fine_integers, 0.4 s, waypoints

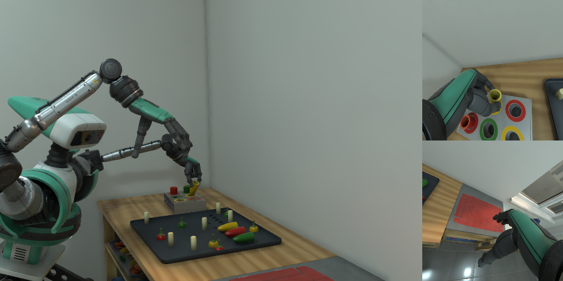R 459 -382 391, 0 0 -100, 100 0 0, 96, tips 15 -12 123, 21 106 124, 4 106 125, -13 107 122, -28 104 102. L 532 570 104, 17 -15 -97, -64 -76 0, 18, tips 15 -22 125, 15 -67 125, 7 -43 72, -10 -40 64, -21 -39 58. Base. Camera 551 -1578 579, 3 99 -13, 100 -3 -3
45864,-38178,39148,22214,22214,9,9600,1495,-1203,12306,2111,10564,12424,395,10632,12533,-1254,10668,12163,-2815,10435,10223,53196,57026,10434,28595,-10443,3231,1783,1488,-2224,12474,1515,-6665,12532,651,-4349,7246,-974,-4009,6414,-2102,-3873,5836,0,0,0

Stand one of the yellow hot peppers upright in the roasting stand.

45846,-38189,39158,22212,22213,15,9600,1492,-1200,12307,2113,10562,12425,393,10631,12533,-1256,10666,12164,-2816,10434,10224,51332,58489,9467,28646,-10406,3200,1441,1491,-2472,12444,1525,-6501,12528,646,-4350,7238,-978,-4014,6384,-2073,-3875,5839,-1,-2,-1
